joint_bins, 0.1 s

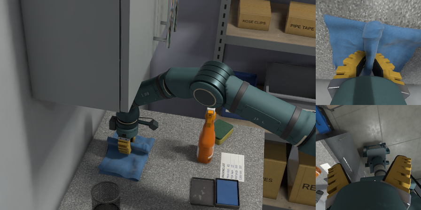R joints -43 37 -9 104 -14 52 44, 459 75 248, 0 0 -100, 0 -100 0, 87. L joints 84 49 16 62 -21 52 -153, 205 797 30, 0 0 -100, -100 -5 0, 3. Torso joints 185. Camera -905 384 1058, 78 22 -59, 31 -95 5

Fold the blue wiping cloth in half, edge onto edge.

128 128 128 128 128 128 128 254 128 131 128 127 128 127 128 12 128
